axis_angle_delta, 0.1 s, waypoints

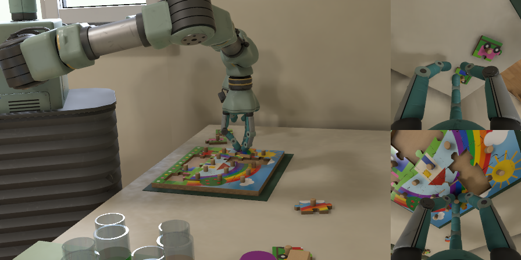R 545 -116 71, 0 0 -100, 98 -20 0, 7, tips 0 -10 146, 11 7 146, -10 6 146. L 623 225 67, -1 0 -100, -78 -62 0, 22, tips 0 18 146, 16 -10 146, -17 -9 146. Base. Camera 214 -1361 439, 16 96 -24, 98 -18 -5

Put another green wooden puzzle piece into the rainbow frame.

right position: -0.1 0.3 0.1; rotation: -0.82 -0.56 0.12 0.2; gripper: 0.0; thumb: 0.0 0.8 -0.4; index: -1.1 -0.5 -0.5; middle: 1.1 -0.7 -0.7
left position: -0.1 0.3 0.0; rotation: -0.16 -0.24 -0.96 0.7; gripper: 2.1; thumb: 0.0 0.0 0.0; index: 0.0 0.0 0.0; middle: 0.1 0.0 0.0
base: -0.5 0.1 5.7
